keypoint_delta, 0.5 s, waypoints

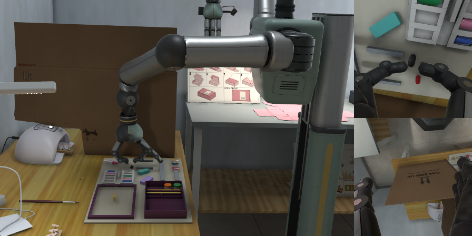R 143 132 1674, 0 100 0, -2 0 -100, 126, tips 0 -75 145, 23 74 147, 0 74 147, -23 74 147. L -144 538 1342, 6 100 1, -99 6 -13, 15, tips 0 17 129, 23 -102 129, 0 -16 131, -23 -96 135. Base. Camera 565, 1 27 96, 100 -3 0

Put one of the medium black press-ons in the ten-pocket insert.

R500500500 L503501505496500497503499507t500500501i500500501m500500500r500495496 B500500500
